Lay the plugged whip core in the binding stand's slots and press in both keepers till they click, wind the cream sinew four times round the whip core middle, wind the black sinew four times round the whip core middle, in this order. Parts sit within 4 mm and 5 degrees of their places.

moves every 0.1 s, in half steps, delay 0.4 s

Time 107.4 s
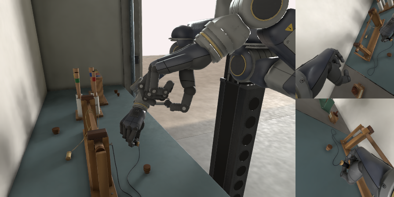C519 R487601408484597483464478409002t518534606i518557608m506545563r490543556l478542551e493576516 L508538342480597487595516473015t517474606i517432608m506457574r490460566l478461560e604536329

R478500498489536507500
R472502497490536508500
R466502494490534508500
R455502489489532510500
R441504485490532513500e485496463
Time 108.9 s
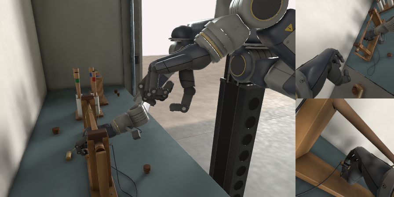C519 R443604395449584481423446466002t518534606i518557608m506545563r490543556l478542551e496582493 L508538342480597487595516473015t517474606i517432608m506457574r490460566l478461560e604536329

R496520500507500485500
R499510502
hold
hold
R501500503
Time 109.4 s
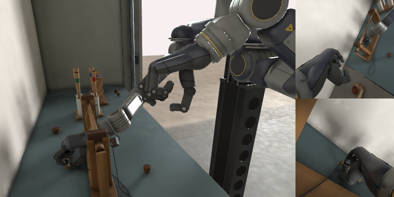C519 R430610390457589485418455465002t518534606i518557608m506545563r490543556l478542551e490576486 L508538342480597487595516473015t517474606i517432608m506457574r490460566l478461560e604536329

R501498503t500505498i501494497
R501496503t500501500i500499500
R501492503498500503500t500499500i500501500
R501488503496500507500t500497500i500502499
R502484504495500511500t500496500i500503499
R503478502491502515500t500493501i499508500m500499502r500499502l500499501
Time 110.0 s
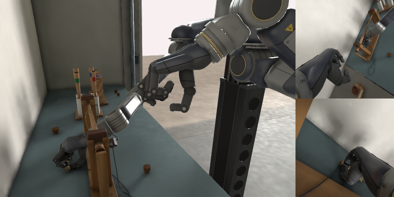C519 R430611390460591486417458464003t518534606i518558608m506545563r490543556l478542551e490576485 L508538342480597487595516473015t517474606i517432608m506457574r490460566l478461560e604536329

R510474506490504517500t500493500i499508500m500498506r500498504l500499502
R523470512489504519500t499497500m500498507r501496505l501498505
R543470522492504514500m500499507r500498506l501499503e518520525
R569478533497502501500t500501500m500500506r500500504l501498505e523524531
R588484540504500490500r500501503e530528532
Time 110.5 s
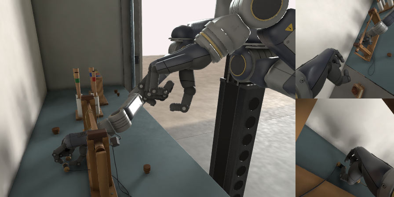C519 R430607390451585482421448468012t518528607i518564608m506545564r490543557l478542552e491577486 L508538342480597487595516473015t517474606i517432608m506457574r490460566l478461560e604536329

R597490541508500484500r500500502e530526523
R598488539508500479500r500500502l500500502e528520515
R595482537510500476500r500500502e522514506
R585466533511498474500e505504491
R570440527512496472500e482488472
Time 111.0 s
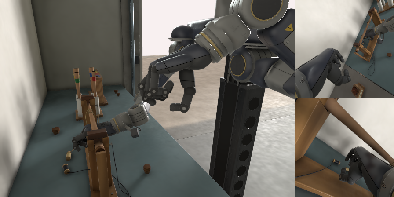C519 R447600398448583480422445471015t517526607i517568608m506543573r490541564l479539558e497583494 L508538342480597487595516473015t517474606i517432608m506457574r490460566l478461560e604536329

R548416518512496472500e458466453
R525402506511494474500e443448439
R498398496512492477500e439436435
R469404486512490477500e442426438
R442420476509490477500e449424450
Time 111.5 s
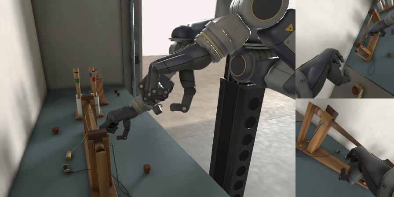C519 R470590406469594488412467466015t517526607i517568608m506543574r490540566l478539560e501586494 L508538342480597487595516473015t517474606i517432608m506457574r490460566l478461560e604536329

R420446470508492479500e459430463
R406472466509492482500e468440471
R400492464508492484500e476446474
R402512466507492485500e482454475
R408534467506494487500e490460475
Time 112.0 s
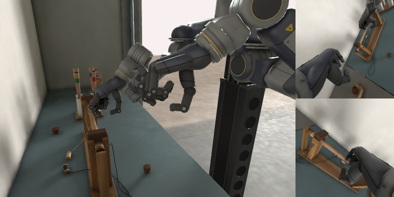C519 R463567403491600496410490457015t517526607i517568608m506543574r490540566l478539560e486569478 L508538342480597487595516473015t517474606i517432608m506457574r490460566l478461560e604536329

R421558473504496486500
R443582482503496488500
R466600491502498489500
R488608497501500491500
R499606502501500494500
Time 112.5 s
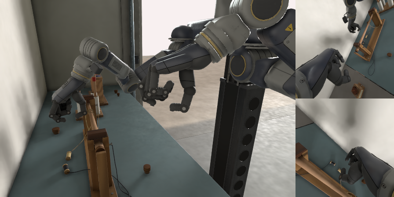C519 R438569393508600504413509451015t517526607i517568608m506543574r490540566l478539560e480554470 L508538342480597487595516473015t517474606i517432608m506457574r490460566l478461560e604536329

R502596504500500496500
R502578504499502497500
R502554504499502497500
R503532502
R502512501
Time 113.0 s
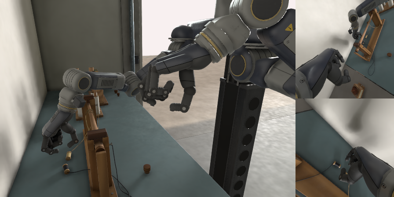C519 R432596391518598507416519450015t517526607i517568608m506543574r490540566l478539560e483557467 L508538342480597487595516473015t517474606i517432608m506457574r490460566l478461560e604536329

R501502503
hold
hold
R500508500504500500500t500505500i500495500
R499520495509498501500
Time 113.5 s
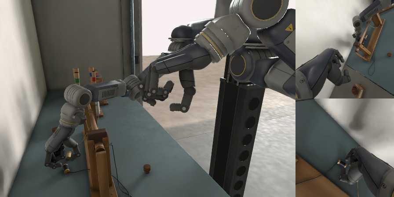C519 R432607390520598506416521450015t517526607i517568608m506543574r490540566l478539560e485561467 L508538342480597487595516473015t517474606i517432608m506457574r490460566l478461560e604536329

R500524496511498502500i500495500
R501524498508500502500i500495500
R502516501503500502500t500501500i500495500
R501506503t500502500i500495500
Rt500503500i501495500
R502502504t500504500i501495500
Rt500500499i500498499
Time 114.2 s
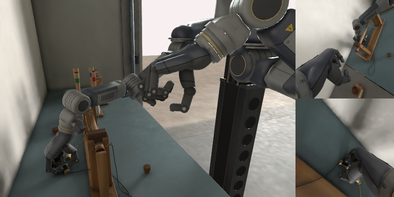C519 R432612389520597513416523451007t517531607i518562608m506543574r490540566l478539560e486559463 L508538342480597487595516473015t517474606i517432608m506457574r490460566l478461560e604536329

Rt501504497i501496497m500500498r500500498l501500498
Rt501508495i501493495m500500497r500500497
Ri501492495m500500497l501501497
Rt501509496i502491495m500500497r500500497
R502498504m500500497r500500497l501500498
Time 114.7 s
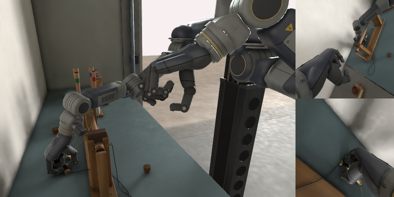C519 R432613389519597513416523451003t517533607i519558609m506543574r490540566l478539560e486559462 L508538342480597487595516473015t517474606i517432608m506457574r490460566l478461560e604536329

R502486504m500500497r500500497l500500498
R501472503499502502500m500500497r500500497l500500498
R497452501498502503500
R497434501496502502500i501490495m500500497r500501497l500501498e486480508
R498414499494502506500
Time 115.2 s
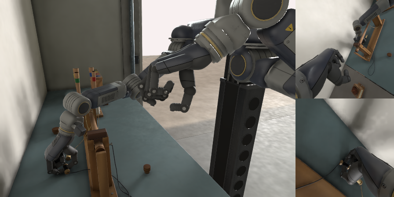C519 R432613390519597513416523451001t518534606i519557608m506543569r490540562l479540556e486559463 L508538342480597487595516473015t517474606i517432608m506457574r490460566l478461560e604536329

R499400497493504507500
R501392498493504507500m500501498r500501498l500501498
R505388496493502507500
R510388495492502509500
R515390495493502512500m500501499r499501499
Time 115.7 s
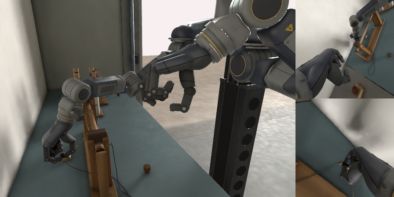C519 R431598389516598510414519452001t518534606i519557608m506543565r490541558l479541553e484556465 L508538342480597487595516473015t517474606i517432608m506457574r490460566l478461560e604536329

R529398502491500515500e488476504
R550406507490498517500e490490513
R574424517488496516500e494510517
R590444525489494514500
R601468531489492514500
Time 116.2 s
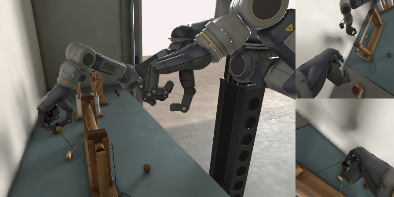C519 R432569387507600503412508453002t518534606i519557608m506545563r490542556l478542551e480548464 L508538342480597487595516473015t517474606i517432608m506457574r490460566l478461560e604536329

R606484534489490514500
R608500538490492513500
R607512540491492511500e517546522
R600532540491494511500e521550527
R590552541492498514500e528560531
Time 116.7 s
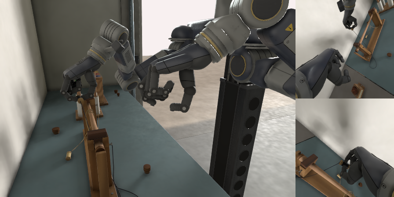C519 R452550391491599491414488450002t518534606i519557608m506545562r490543556l478542551e479552469 L508538342480597487595516473015t517474606i517432608m506457574r490460566l478461560e604536329

R572574539494502513500e538570542
R552590534495506511500e546572552
R532600529496510510500e551570562
R513606524499512509500e555564567
R496606518500512507500e555554567
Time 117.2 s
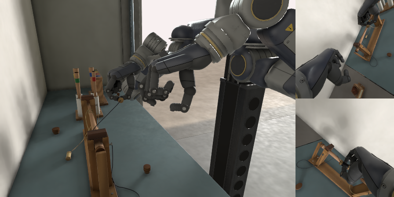C519 R479556401479596481420472447002t518534606i519557608m506545562r490543556l478542551e485567476 L508538342480597487595516473015t517474606i517432608m506457574r490460566l478461560e604536329

R480604514499512509500e551542562
R460594504498512511500e540526550
R440582494497512512500e521512531
R422558482495508511500e497498512
R409534472495506511500e477486495
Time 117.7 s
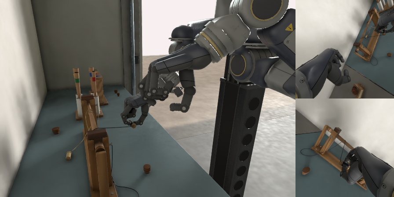C519 R485583408468593481419463456002t518534606i519557608m506545562r490543556l478542551e499584493 L508538342480597487595516473015t517474606i517432608m506457574r490460566l478461560e604536329

R400514467495504511500t501507497i502490494e467476482
R400506464495502511500e461472476
R400502464494502510500e459470470
R401500463495502509500e462470467
R410500466e467470466
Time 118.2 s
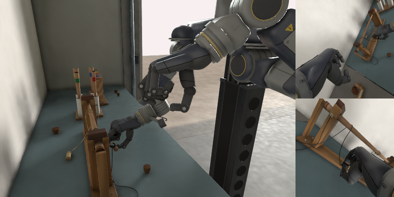C519 R467602404456588482419453464002t518534606i519557608m506545562r490543556l478542551e502587500 L508538342480597487595516473015t517474606i517432608m506457574r490460566l478461560e604536329

R423504472e473472467
R444512480500500496500e478474470
R464520485504500486500
R482522491504500482500
R490520496505500484500
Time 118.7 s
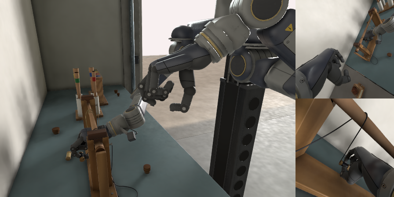C519 R440604394449584481423446467002t518534606i520557608m506545562r490543556l478542551e492579492 L508538342480597487595516473015t517474606i517432608m506457574r490460566l478461560e604536329

R497512501504500490500
hold
hold
hold
hold
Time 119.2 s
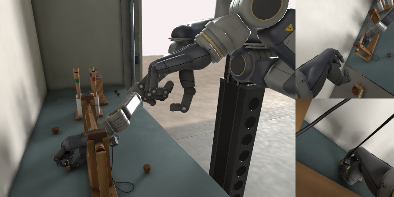C519 R430611391459590484417456465002t518534606i520557608m506545562r490543556l478542551e488574486 L508538342480597487595516473015t517474606i517432608m506457574r490460566l478461560e604536329

R502496501t500504499i500495497
R502494501499500502500t501500500i500499500
R502488501498500508500t500498500i500501500
R501484503495500511500t500497500i500503500
R502480504494502513500t500496501i500504500
R506478506492502516500t499493500i499509499m500499503r500499502l500499501
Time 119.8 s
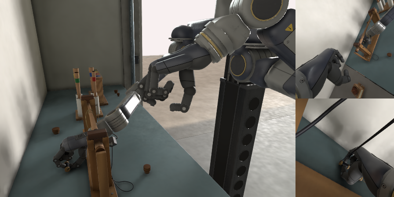C519 R430611391461591485416458465002t518534606i520557608m506545562r490543556l478542551e488574486 L508538342480597487595516473015t517474606i517432608m506457574r490460566l478461560e604536329

R517472510490502520500t499495500i498508499m500499506r500498506l501497503
R533468518491504518500t499497499m500500507r500499505l501498505
R560474528496502507500i498502500m500500506r500499503l500499503e518520528
R583482537501502494500m500500505r500500502l500500502e521522534
R594488541505500484500m500499504r500500502l500500502e524524529
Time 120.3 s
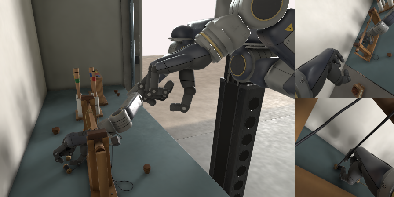C519 R431606391450584481422446469012t518527607i520565608m506544564r490542557l478541552e489576488 L508538342480597487595516473015t517474606i517432608m506457574r490460566l478461560e604536329

R597490541508500479500r500500502e527524521
R594484539510500476500m500500502r500500502l501500502e522518511
R590476536511498474500r500500502l501500502e512510500
R576450530511496474500r500500502e493494484
R557424521514494473500r500500502l500500502e471474463
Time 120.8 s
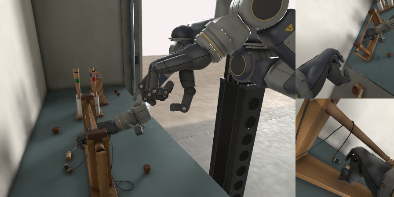C519 R450600399451585480420447470015t517526606i517568608m506544573r490541562l478539556e495582495 L508538342480597487595516473015t517474606i517432608m506457574r490460566l478461560e604536329

R531406510513492475500e451456449
R508398498512490477500e444442442
R480400487512486477500e443430444
R454412479511486478500e448424452
R428438472510486480500e456430464
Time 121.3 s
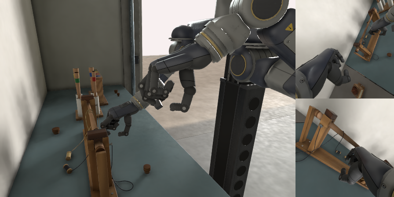C519 R471587407472595488412470464015t517526606i517568608m506544574r490541566l479539559e496582494 L508538342480597487595516473015t517474606i517432608m506457574r490460566l478461560e604536329

R410462466510486480500
R403484464509488482500
R400504464507490485500
R403528467506490487500
R413548470506492487500
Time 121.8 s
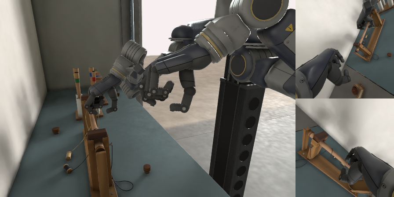C519 R460566402493600497413493451015t517526606i517568608m506544574r490541566l478539560e482564480 L508538342480597487595516473015t517474606i517432608m506457574r490460566l478461560e604536329

R436572477506494487500
R459594487505496489500
R477606495502498492500e512522496
R493608500501500494500e513530501
R501602503501502494500e516532500
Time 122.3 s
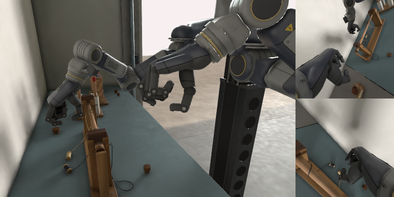C519 R435572392510599505419511443015t517526606i517568608m506544574r490541566l478539560e478552472 L508538342480597487595516473015t517474606i517432608m506457574r490460566l478461560e604536329

R505588503500500496500e515528498
R502564504499500497500
R502540504
R502518504500500500500
hold
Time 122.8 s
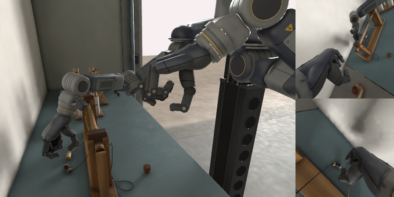C519 R432599390519598508421519442015t517526606i517568608m506544574r490541566l478539560e481557469 L508538342480597487595516473015t517474606i517432608m506457574r490460566l478461560e604536329

hold
hold
R504508498503496499500t500505500i500495500
R506518494505490499500
R506526494505488499500i500495500
R504526498505490499500i500495500
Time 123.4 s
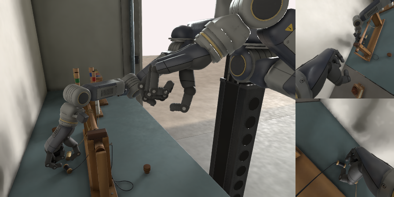C519 R432607391520598508421520442015t517526606i517568608m506544574r490541566l478539560e483560469 L508538342480597487595516473015t517474606i517432608m506457574r490460566l478461560e604536329

R503516502t500501500i500495500
R502504504t500502500i500495500
R502502504t501503500i501495500
Rt501504500i501495500
Rt500500499i500498499
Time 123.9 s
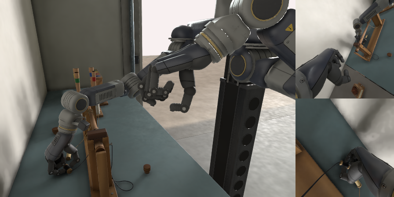C519 R433612389520597514426524437007t517531606i518561608m506544574r490541566l478539560e484558465 L508538342480597487595516473015t517474606i517432608m506457574r490460566l478461560e604536329

Rt500503498i501496497m500500498r500500498l501500498
R502502504t501507496i502493495m500500497r500500497
Rt501509496i502492495m500500497l501500497
Rt500509496i501491495m500500497r500500497l501500497
R503500502t500509496m500500497r500500497
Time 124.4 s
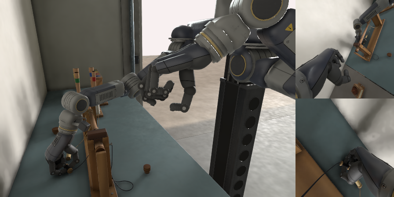C519 R433613389520597514426524437003t517532606i518557608m506544574r490541566l478539560e484558465 L508538342480597487595516473015t517474606i517432608m506457574r490460566l478461560e604536329

R501488503m500500497l501500498
R497472501499502502500i502490495m500500497r500500497l500500498
R496450500497504505500
R496434500497506505500m500500497r500501497l500500498
R494416499496506507500
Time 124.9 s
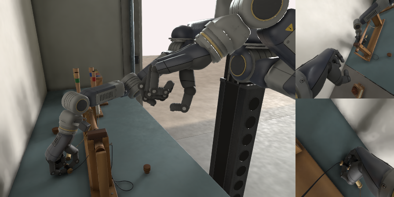C519 R433613389520597514426524437002t518534606i518557608m507544569r490541561l479539556e484559465 L508538342480597487595516473015t517474606i517432608m506457574r490460566l478461560e604536329

R494400499496508510500m500500497r500501498l500501498
R498392499495508511500e483466501
R501390498494508510500e483462501
R505390499492508509500i502490494m500501499r500501499l500501499e485462498
R512390500491508511500e488464497
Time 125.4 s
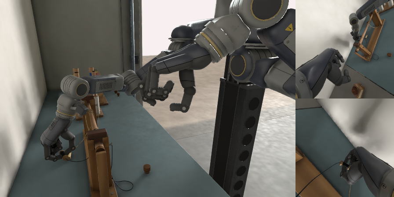C519 R431596388515598510422518440002t518534606i518557608m507544565r490541558l479539553e482556466 L508538342480597487595516473015t517474606i517432608m506457574r490460566l478461560e604536329

R530396504490506513500e490476505
R549404511489506514500
R569424521489502514500
R587444530489500514500
R601468534489498514500 L501498503
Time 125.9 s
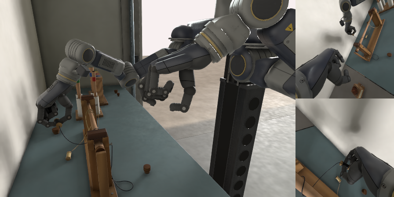C519 R432566387505600502416505446002t518534606i519557608m507545563r490542556l478541551e478547467 L508538342480597487595516473015t517474606i517432608m506457574r490460566l478461560e604536329

R606484537488494512500e506538525
R605500539489494510500e509540524
R604514540491496511500e515544518
R600532540491498511500e521552520
R591550539491500511500e528558524
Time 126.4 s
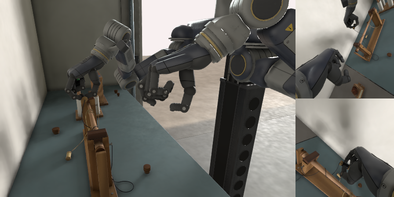C519 R454550393491599491416487447002t518534606i519557608m507545563r490542556l478541551e477550473 L508538342480597487595516473015t517474606i517432608m506457574r490460566l478461560e604536329

R574572536493504512500e536566534
R556590532495508511500e542568542
R534600525496512510500e546566552
R515604518496514510500e548560555
R499606513498514508500e548552555
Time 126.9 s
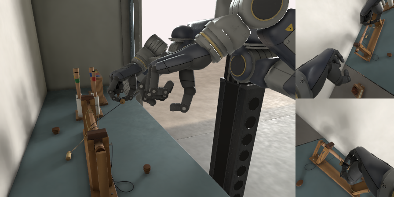C519 R480557403479596480420472447002t518534606i519557608m507545563r490542556l478541551e482564479 L508538342480597487595516473015t517474606i517432608m506457574r490460566l478461560e604536329

R483606508499514509500e543540552
R462596500497514512500e530526542
R442582491497512512500e515512526
R421556480495510511500e498498508
R407532471495506511500e483486494
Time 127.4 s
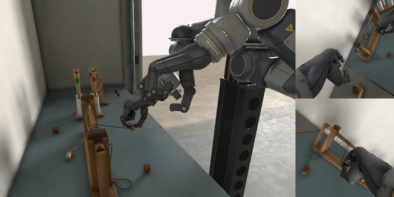C519 R484585408468593481417463459002t518534606i519557608m507545563r490542556l478541551e494581493 L508538342480597487595516473015t517474606i517432608m506457574r490460566l478461560e604536329

R403516467495504511500e473478483
R402506466495504511500e470474477
R400500464494502510500e469472474
R400500464495502509500e469472470
R409502468496500507500e473472467
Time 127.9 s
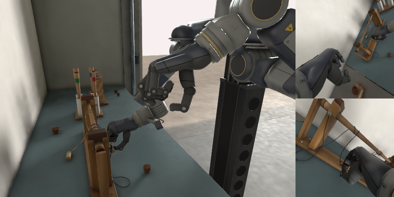C519 R464602403456588482418452468002t518534606i519557608m507545563r490542556l478541551e497583499 L508538342480597487595516473015t517474606i517432608m506457574r490460566l478461560e604536329

R423506472498500503500e479474469
R444514480501500494500e483478471
R464520485504500486500e487480476
R481522493504500482500
R490520496506500483500
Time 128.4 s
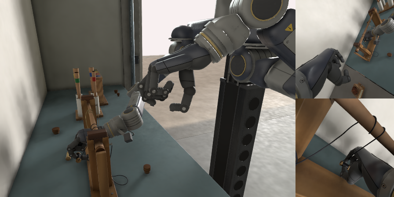C519 R437605393449584480422445470002t518534606i519557608m507545563r490542556l478541551e489576492 L508538342480597487595516473015t517474606i517432608m506457574r490460566l478461560e604536329

R498512499504498490500
hold
hold
R501500503
hold
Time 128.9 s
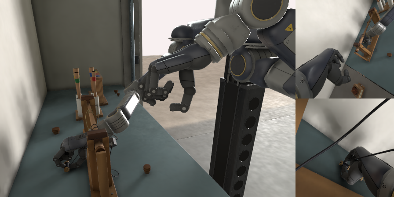C519 R430611390460590484416457468002t518534606i519557608m507545563r490542556l478541551e486571486 L508538342480597487595516473015t517474606i517432608m506457574r490460566l478461560e604536329

hold
R501498503t500505498i501494497
R501494503499502502500t500501500i500499500
R501488503499500506500t500499500i500501500
R503484502496500510500t500497500i500503500
R502480504493500515500t500495501i500504499
R505476503493500519500t500493500i499509499m500499502r500499502l500499501
R518472509495502520500t500494500i499509499m500499506l500499503
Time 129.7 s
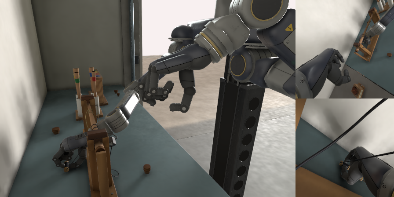C519 R430610390460590484416457468003t518534607i518557609m507545563r490542556l478541551e486571486 L508538342480597487595516473015t517474606i517432608m506457574r490460566l478461560e604536329

R536468517496502518500t500497499r500499506l501499506
R559474529498502508500i500502500m500500506r500499504e513518529
R582484538501500494500m500500506e515520533
R594488541505500484500r500500502l500500502e520522529
R598488539508500479500l500500502e521520520
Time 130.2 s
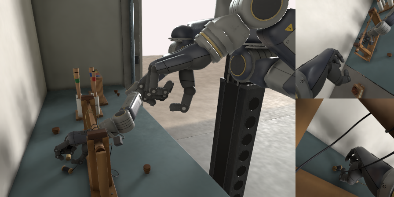C519 R433604391446582480423443471015t517526607i517567608m507544567r490541558l478540553e488574488 L508538342480597487595516473015t517474606i517432608m506457574r490460566l478461560e604536329

R597484536510500476500r500500502e517516510
R591474535511498474500r500500502e509510501
R576450530511494474500l500500501e493494489
R557424518514488473500r500500502e475476473
R531404507513486475500e460456459
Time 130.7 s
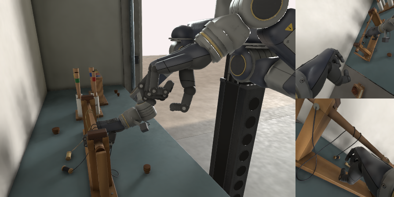C519 R456600401455587482418451470016t518525606i518568608m507544574r490541563l479539558e492579496 L508538342480597487595516473015t517474606i517432608m506457574r490460566l478461560e604536329

R508398498512484477500e451442454
R478402489514480478500
R451414480514478478500
R426438471511478481500
R410464466510478483500
